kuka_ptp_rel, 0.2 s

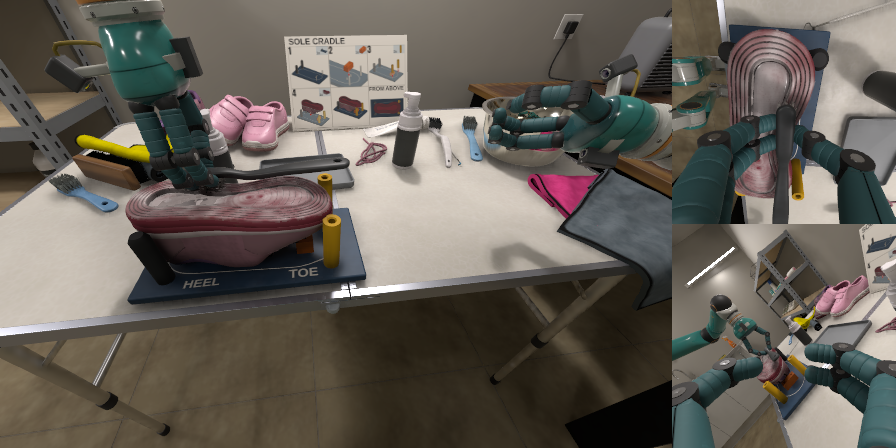R joints 26 58 -22 82 -19 57 -159, 501 -247 183, 38 93 4, 72 -27 -64, 37, tips 0 -28 130, 12 26 131, -12 26 131. L joints 76 49 -57 98 -103 89 64, 483 125 131, -2 -9 -100, 100 4 -3, 10, tips 0 15 145, 12 -12 146, -12 -12 146. Torso joints 446. Base. Head -6 41. Camera 188 -8 294, 75 -8 -66, -10 -99 0

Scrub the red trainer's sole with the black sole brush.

R: PTP_REL {A1 -0.05, A2 0.04, A3 0.00, A4 0.21, A5 -0.03, A6 -0.17, A7 0.02}
R: GRIP(36.9)
L: PTP_REL {A1 -1.95, A2 4.41, A3 1.18, A4 1.29, A5 1.14, A6 -0.81, A7 -3.20}
L: GRIP(0.0)
